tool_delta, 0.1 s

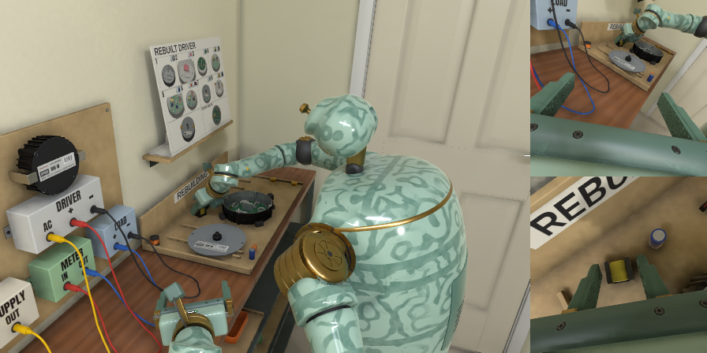R -202 640 1171, -47 78 41, 66 0 75, 47. L -125 530 619, -16 19 97, 98 -10 18, 110. Base. Camera 677, 1 40 92, 100 -3 0

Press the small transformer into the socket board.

R500500501 L500500500 B500500500
